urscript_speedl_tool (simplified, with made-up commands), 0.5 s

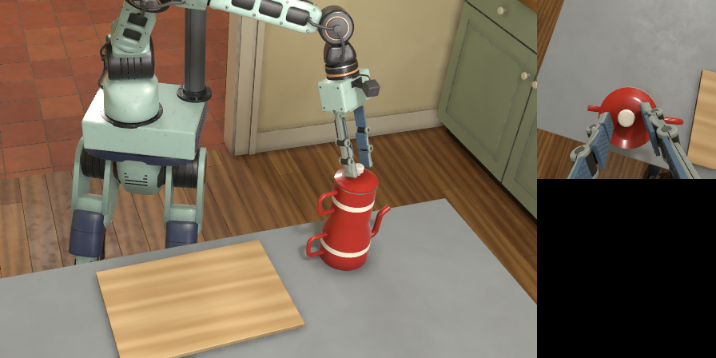R 242 845 1219, 27 93 -24, -65 -1 -76, 40. Camera 1094, 4 59 80, 100 -7 0

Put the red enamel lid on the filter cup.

speedl(in_tool([-0.024, 0.002, -0.162, 0.00, 0.00, 0.00]), a=5)
rq_move(125)
